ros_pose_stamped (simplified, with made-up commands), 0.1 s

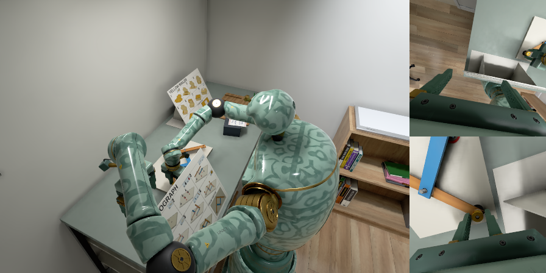R 498 49 56, 0 0 -100, -100 7 0, 32. L 417 343 345, 0 0 -100, 0 -100 0, 110. Base. Camera 63 645 937, 33 -71 -63, -90 -43 1
right_pose: {position: {x: 0.4979, y: 0.0489, z: 0.0558}, orientation: {x: -0.681, y: 0.732, z: 0.000, w: 0.000}}
right_gripper: {position: 0.0319}
left_pose: {position: {x: 0.4171, y: 0.3429, z: 0.3445}, orientation: {x: -1.000, y: 0.000, z: -0.002, w: 0.000}}
left_gripper: {position: 0.1100}
base: {forward: 0.0000, left: 0.0000, turn_left: 0.000}

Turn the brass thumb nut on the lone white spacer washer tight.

right_pose: {position: {x: 0.4984, y: 0.0491, z: 0.0583}, orientation: {x: -0.681, y: 0.732, z: 0.001, w: -0.001}}
right_gripper: {position: 0.0389}
left_pose: {position: {x: 0.4171, y: 0.3427, z: 0.3448}, orientation: {x: -1.000, y: 0.000, z: -0.002, w: 0.000}}
base: {forward: 0.0000, left: -0.0001, turn_left: 0.000}
